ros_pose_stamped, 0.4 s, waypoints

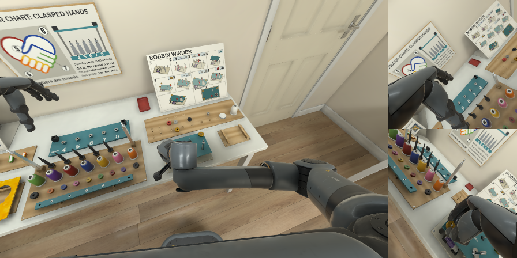R 423 70 68, 0 0 -100, 86 51 0, 15, tips 16 32 123, 25 64 125, 6 64 124, -13 41 62. L 479 400 324, 0 1 -100, -100 -1 0, 96, tips 17 13 122, 29 -106 123, 6 -107 125, -18 -107 121. Base. Head -5 52. Camera 125 -6 646, 61 -5 -79, -9 -100 0
right_pose: {position: {x: 0.4228, y: 0.0701, z: 0.0676}, orientation: {x: 0.496, y: 0.868, z: 0.000, w: 0.002}}
right_gripper: {position: 0.0150}
right_thumb: {thumb_x: 0.0163, thumb_y: 0.0325, thumb_z: 0.1228}
right_index: {index_x: 0.0251, index_y: 0.0641, index_z: 0.1245}
right_middle: {middle_x: 0.0056, middle_y: 0.0639, middle_z: 0.1240}
right_ring: {ring_x: -0.0132, ring_y: 0.0406, ring_z: 0.0625}
left_pose: {position: {x: 0.4791, y: 0.4002, z: 0.3243}, orientation: {x: -0.709, y: 0.705, z: 0.002, w: 0.002}}
left_gripper: {position: 0.0960}
left_thumb: {thumb_x: 0.0169, thumb_y: 0.0126, thumb_z: 0.1220}
left_index: {index_x: 0.0291, index_y: -0.1060, index_z: 0.1235}
left_middle: {middle_x: 0.0056, middle_y: -0.1069, middle_z: 0.1246}
left_ring: {ring_x: -0.0180, ring_y: -0.1070, ring_z: 0.1210}
base: {forward: 0.0000, left: 0.0000, turn_left: 0.000}
head: {pan: -0.086, tilt: 0.906}

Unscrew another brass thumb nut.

right_pose: {position: {x: 0.4244, y: 0.0671, z: 0.0669}, orientation: {x: 0.168, y: 0.986, z: -0.001, w: 0.000}}
right_gripper: {position: 0.0003}
right_thumb: {thumb_x: 0.0243, thumb_y: 0.0775, thumb_z: 0.0957}
right_index: {index_x: 0.0231, index_y: 0.0375, index_z: 0.1130}
right_middle: {middle_x: 0.0056, middle_y: 0.0397, middle_z: 0.1110}
right_ring: {ring_x: -0.0132, ring_y: 0.0406, ring_z: 0.0589}
left_pose: {position: {x: 0.4797, y: 0.4000, z: 0.3244}, orientation: {x: -0.707, y: 0.707, z: 0.000, w: 0.000}}
head: {pan: -0.088, tilt: 0.905}
